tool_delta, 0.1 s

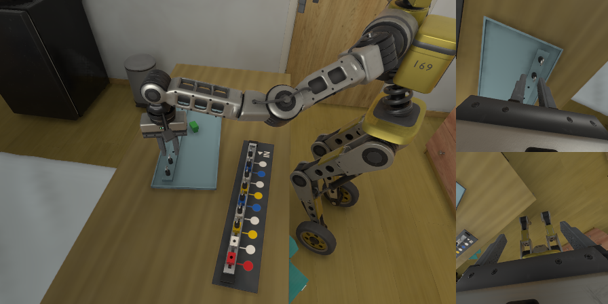R 286 341 1027, 0 100 0, 59 0 81, 110. L -157 561 527, 0 100 0, -100 0 -10, 24. Base. Camera 641, 1 73 68, 100 -1 0

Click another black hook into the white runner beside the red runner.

R500500500 L491508507499500497500 B500500500
